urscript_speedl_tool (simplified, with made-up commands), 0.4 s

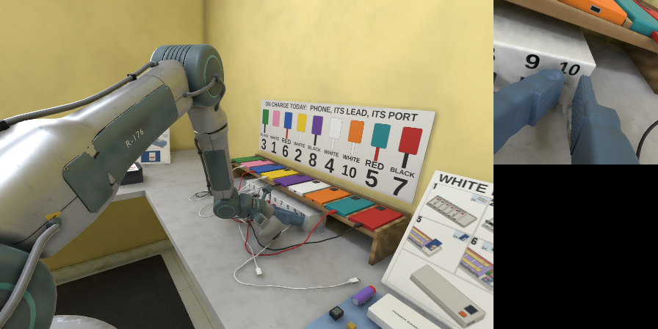R 181 385 692, 92 33 20, 25 -14 -96, 14. Base. Camera 426, 1 28 96, 100 -4 0

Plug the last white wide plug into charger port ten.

speedl(in_tool([0.006, -0.004, 0.013, 0.00, 0.06, 0.02]), a=5)
rq_move(234)
set_base([0.000, 0.000, 0.000])
